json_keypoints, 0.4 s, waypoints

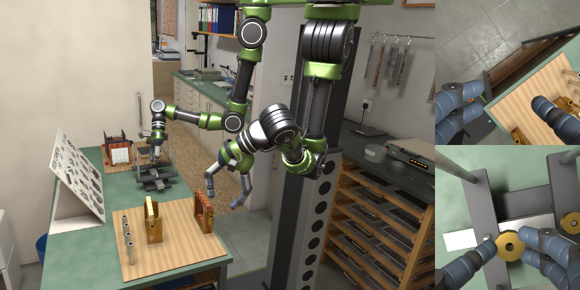R 472 -338 999, 15 -2 -99, -9 -100 1, 20, tips 0 -18 145, 12 18 147, -12 19 146. L 431 329 1184, 26 0 -97, 74 -64 20, 46, tips 0 32 145, 12 -31 147, -12 -31 147. Base. Camera 723 940 1605, -37 -85 -38, -92 39 4
{"right": {"points": [454.0, -335.9, 1117.3, 474.2, -318.4, 998.6, 470.7, -358.2, 998.8], "thumb": [0.0, -18.2, 145.1], "index": [11.5, 18.3, 146.6], "middle": [-11.5, 19.1, 146.3]}, "left": {"points": [399.8, 328.9, 1300.4, 455.2, 308.0, 1191.0, 406.6, 350.3, 1178.0], "thumb": [0.0, 31.8, 145.0], "index": [11.5, -31.0, 146.7], "middle": [-11.5, -30.9, 146.6]}, "base": [0.0, 0.0, 0.000]}

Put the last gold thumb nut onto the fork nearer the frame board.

{"right": {"points": [452.6, -305.1, 1093.3, 471.0, -292.5, 974.8, 471.0, -317.4, 974.7], "thumb": [0.0, -9.1, 142.2], "index": [11.5, 10.2, 144.3], "middle": [-11.5, 11.6, 144.1]}, "left": {"points": [399.8, 328.9, 1300.4, 455.4, 307.7, 1191.1, 406.4, 350.3, 1177.9], "thumb": [0.0, 32.2, 144.9], "index": [11.5, -31.2, 146.9], "middle": [-11.5, -31.1, 146.6]}}
